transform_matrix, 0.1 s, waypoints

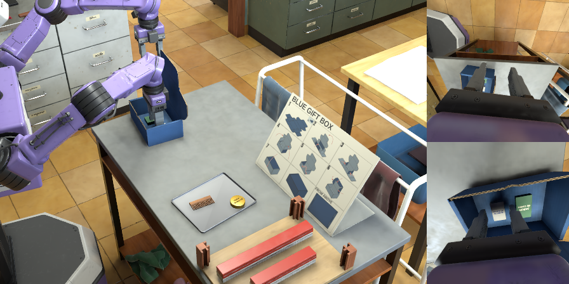R 527 -20 48, 0 0 -100, -7 100 0, 48. L 581 193 164, -1 -2 -100, 100 7 -1, 49. Base. Camera 204 -1449 1140, 27 73 -63, 93 -35 -1
right matrix: -0.998 -0.069 -0.001 0.527 -0.069 0.998 -0.002 -0.020 0.001 -0.002 -1.000 0.048; gripper: 0.048
left matrix: -0.069 0.998 -0.007 0.581 0.997 0.069 -0.018 0.193 -0.018 -0.008 -1.000 0.164; gripper: 0.049
base: 0.000 0.000 0.000

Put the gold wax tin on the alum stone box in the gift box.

right matrix: -0.997 0.076 0.002 0.524 0.076 0.997 -0.001 -0.070 -0.002 -0.001 -1.000 0.114; gripper: 0.052
left matrix: -0.082 0.997 -0.009 0.581 0.997 0.082 -0.014 0.193 -0.014 -0.010 -1.000 0.164
base: 0.000 0.000 0.001
